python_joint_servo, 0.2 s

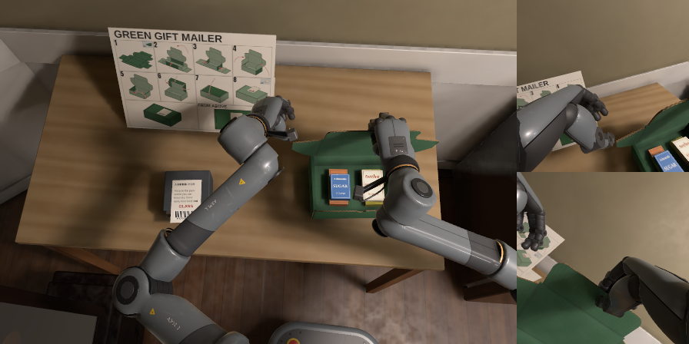R joints 48 31 -54 116 -2 -80 67, 605 24 283, 51 8 -86, 85 12 51, 0, tips 17 38 123, 24 53 124, 6 53 124, -13 41 57. L joints 29 62 -19 117 58 -68 61, 613 219 255, 6 -43 -90, -99 -14 0, 34, tips 17 -22 124, 26 -72 125, 6 -72 124, -13 -40 66. Torso joints 662. Base. Camera 145 216 1213, 34 5 -94, 12 -99 -2
right.servo_j([0.842, 0.548, -0.936, 2.019, -0.030, -1.394, 1.174])
right.gripper.move(0.000)
right.move_thumb(0.017, 0.038, 0.123)
right.move_index(0.024, 0.053, 0.124)
right.move_middle(0.006, 0.053, 0.124)
right.move_ring(-0.013, 0.041, 0.057)
left.servo_j([0.505, 1.084, -0.335, 2.046, 1.009, -1.192, 1.066])
left.gripper.move(0.034)
left.move_thumb(0.017, -0.022, 0.124)
left.move_index(0.026, -0.072, 0.125)
left.move_middle(0.006, -0.072, 0.124)
left.move_ring(-0.013, -0.040, 0.066)
torso.move(0.662)
base.move(0.000, 0.000, 0.000)

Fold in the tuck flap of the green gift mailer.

right.servo_j([0.746, 0.584, -1.019, 2.059, -0.299, -1.318, 1.283])
right.move_thumb(0.019, 0.052, 0.118)
right.move_index(0.023, 0.046, 0.121)
right.move_middle(0.006, 0.048, 0.121)
left.servo_j([0.510, 1.082, -0.338, 2.041, 1.009, -1.193, 1.065])
left.move_middle(0.006, -0.073, 0.125)
